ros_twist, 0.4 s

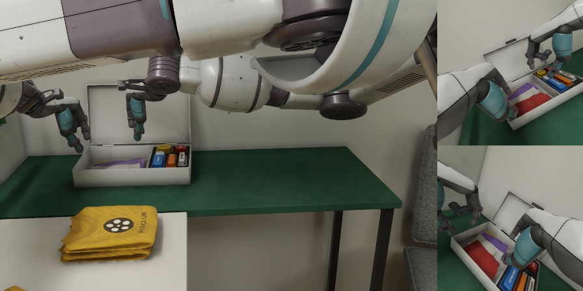R 775 216 157, 25 11 -96, 97 -5 25, 27, tips 21 26 153, 22 91 155, 9 55 92. L 790 359 140, 7 -34 -94, -84 49 -24, 20, tips 21 -30 154, 23 -86 155, 9 -54 93. Base. Camera -345 500 519, 84 -41 -35, -44 -90 -1

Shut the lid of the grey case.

right_twist: {linear: {x: 0.039, y: -0.021, z: 0.065}, angular: {x: -0.34, y: -0.09, z: 0.45}}
right_gripper: {position: 0.052}
right_thumb: {thumb_x: 0.000, thumb_y: -0.034, thumb_z: 0.000}
right_index: {index_x: 0.000, index_y: 0.033, index_z: 0.000}
right_middle: {middle_x: 0.000, middle_y: 0.000, middle_z: 0.000}
left_twist: {linear: {x: -0.073, y: 0.023, z: 0.011}, angular: {x: 0.02, y: -0.13, z: 0.01}}
left_gripper: {position: 0.021}
left_thumb: {thumb_x: 0.000, thumb_y: 0.000, thumb_z: 0.000}
left_index: {index_x: 0.000, index_y: 0.000, index_z: 0.000}
left_middle: {middle_x: 0.000, middle_y: 0.000, middle_z: 0.000}
cmd_vel: {linear: {x: 0.000, y: 0.000}, angular: {z: 0.000}}
